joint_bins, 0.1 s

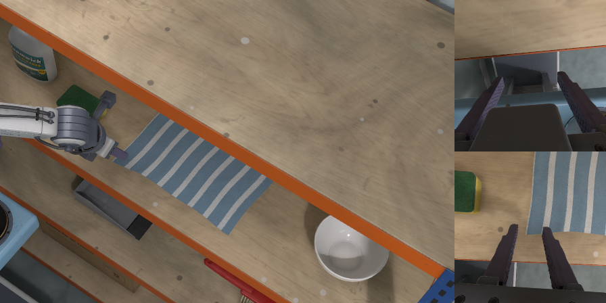R joints 46 -16 130 23 50 123, 539 -350 1050, 42 -1 -91, -3 -100 0, 36. L joints -57 -1 127 0 54 57, 436 -56 971, 0 0 -100, 0 -100 0, 80. Torso joints 630. Camera -61 -917 2434, 46 23 -86, 55 -84 7

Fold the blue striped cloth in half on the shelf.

129 130 129 129 126 126 77 128 128 128 128 128 128 255 128
